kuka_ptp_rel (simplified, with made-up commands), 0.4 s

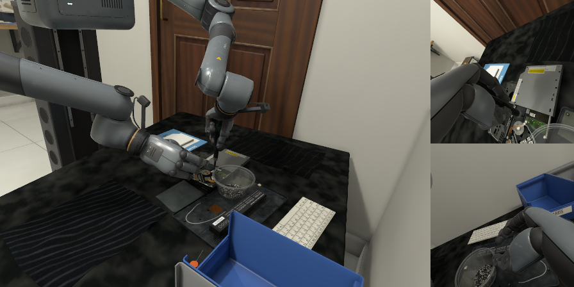R joints 35 50 -73 102 151 32 -16, 542 -30 637, 30 81 -50, 94 -35 1, 8, tips 16 29 123, 25 64 125, 6 44 75, -13 40 67. L joints 63 27 -84 72 90 -104 -161, 489 129 619, -8 -2 -100, 78 -62 -5, 7, tips 16 -34 123, 24 -57 124, 6 -59 124, -14 -43 56. Torso joints 527. Base. Camera 883 -468 960, -50 74 -44, 81 59 7

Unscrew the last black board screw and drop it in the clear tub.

R: PTP_REL {A1 0.05, A2 -0.06, A3 -0.02, A4 -0.11, A5 0.05, A6 -0.04, A7 -0.01}
L: PTP_REL {A1 -1.43, A2 0.28, A3 2.97, A4 -2.67, A5 2.93, A6 0.79, A7 5.84}
L: GRIP(0.0)
